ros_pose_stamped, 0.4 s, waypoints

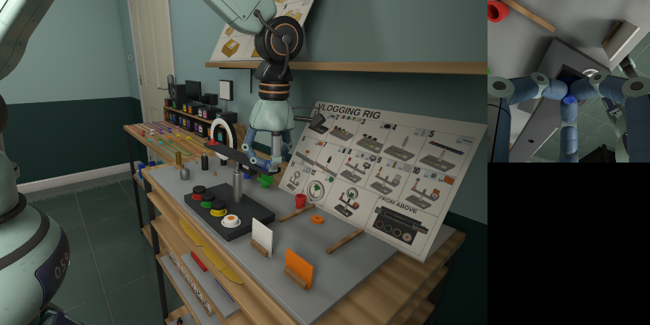R 500 -30 984, -1 4 -100, -94 -33 -1, 6, tips 0 -11 132, 10 5 132, -10 6 132. Base. Camera 281 -512 1195, 30 89 -35, 95 -32 1
pose: {position: {x: 0.5001, y: -0.0302, z: 0.9839}, orientation: {x: -0.815, y: 0.579, z: 0.015, w: 0.015}}
gripper: {position: 0.0064}
thumb: {thumb_x: 0.0000, thumb_y: -0.0105, thumb_z: 0.1318}
index: {index_x: 0.0095, index_y: 0.0054, index_z: 0.1318}
middle: {middle_x: -0.0105, middle_y: 0.0062, middle_z: 0.1321}
base: {forward: 0.0000, left: 0.0000, turn_left: 0.000}

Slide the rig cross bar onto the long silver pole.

pose: {position: {x: 0.5002, y: -0.0309, z: 0.9797}, orientation: {x: -0.816, y: 0.578, z: 0.018, w: 0.016}}
gripper: {position: 0.0167}
thumb: {thumb_x: 0.0000, thumb_y: 0.0110, thumb_z: 0.1120}
index: {index_x: -0.0175, index_y: -0.0097, index_z: 0.1001}
middle: {middle_x: 0.0165, middle_y: -0.0099, middle_z: 0.1000}
base: {forward: -0.0003, left: -0.0003, turn_left: 0.000}
